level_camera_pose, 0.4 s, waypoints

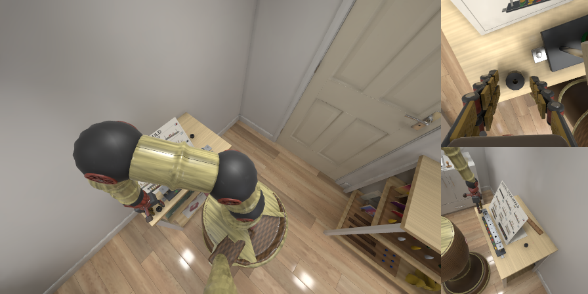R -341 913 151, 1 100 0, 85 -1 52, 48. Base. Camera 1755, 0 86 51, 100 0 0
R415728288501600500585499552048 B500500500

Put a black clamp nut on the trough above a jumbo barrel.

R415733288501600501584499555048
